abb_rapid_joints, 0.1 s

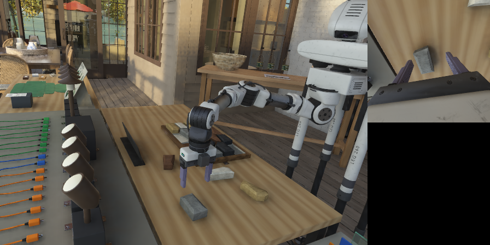R joints 21 101 -101 60 106 -86 124, 887 97 88, -1 0 -100, -100 -6 1, 83. Torso joints 583. Base. Camera 1261 737 564, -41 -84 -35, -91 41 8
MoveAbsJ [21.0,101.4,-101.3,60.3,105.7,-86.5,124.0], vmax, fine, tool0;
g_MoveTo 82.6;
Set_torso [583.4];
Set_base [0.0,0.0,0.0];

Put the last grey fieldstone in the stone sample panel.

MoveAbsJ [14.2,99.8,-102.2,51.3,105.1,-86.2,121.6], vmax, fine, tool0;
Set_base [0.0,-0.2,0.0];
